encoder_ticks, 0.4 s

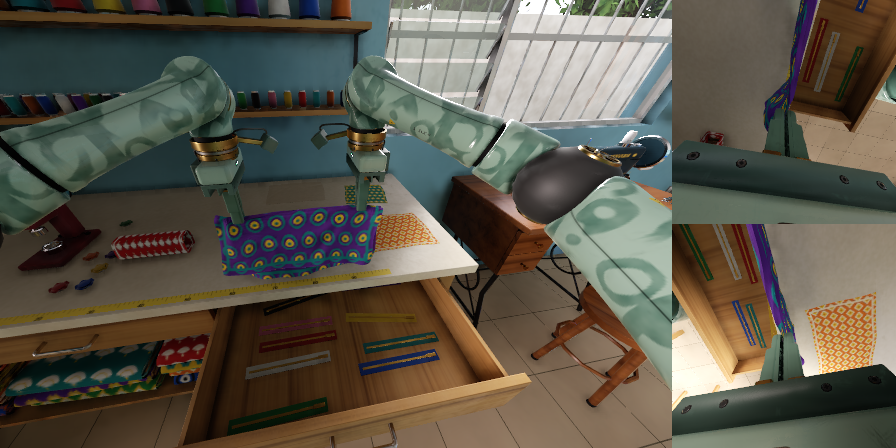R joints 114 20 -78 66 143 -136 8, 622 -140 347, 0 1 -100, 100 -1 0, 2. L joints 116 17 -81 64 143 -133 8, 620 112 345, 0 -1 -100, -100 0 0, 2. Torso joints 198. Base. Head -10 35. Camera 218 -15 588, 81 -14 -57, -17 -98 0
3350,2277,1155,2796,3675,505,2140,2,3363,2236,1128,2777,3672,540,2134,2,198,0,0,2048,1934,2447

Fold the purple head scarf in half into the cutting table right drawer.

3348,2318,1143,2897,3685,528,2187,0,3362,2278,1117,2880,3681,562,2181,4,198,0,0,2048,1933,2447
